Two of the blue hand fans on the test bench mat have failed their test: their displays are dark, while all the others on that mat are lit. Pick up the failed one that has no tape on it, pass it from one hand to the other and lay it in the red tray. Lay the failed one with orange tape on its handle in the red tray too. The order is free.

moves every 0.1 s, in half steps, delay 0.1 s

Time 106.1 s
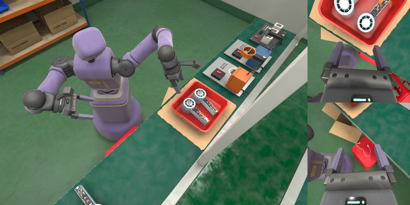C559 R443648333584553514517500401068e376665351 L532658369543590488473500404068e509635428

hold
hold
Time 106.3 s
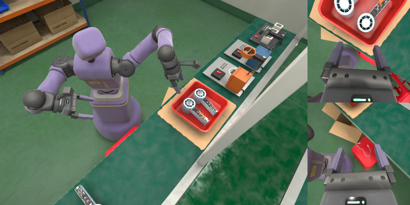C559 R443648333584553514517500401068e376665351 L532658369543590488473500404068e509635428

hold
hold
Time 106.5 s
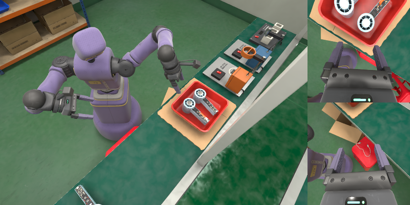C559 R443648333584553514517500401068e376665351 L532658369543590488473500404068e509635428

hold
hold
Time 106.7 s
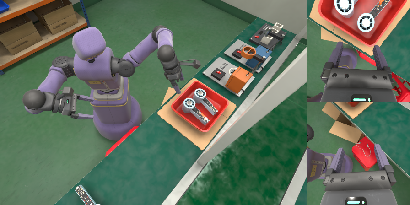C559 R443648333584553514517500401068e376665351 L532658369543590488473500404068e509635428

hold
hold
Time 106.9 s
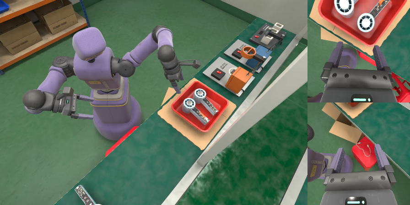C559 R443648333584553514517500401068e376665351 L532658369543590488473500404068e509635428

hold
hold
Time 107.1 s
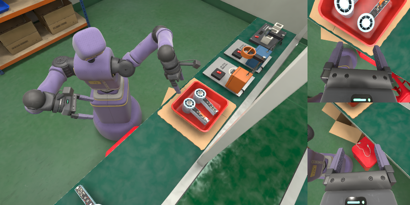C559 R443648333584553514517500401068e376665351 L532658369543590488473500404068e509635428

hold
hold
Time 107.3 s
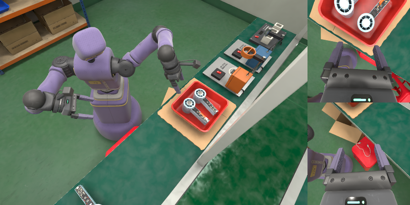C559 R443648333584553514517500401068e376665351 L532658369543590488473500404068e509635428

done
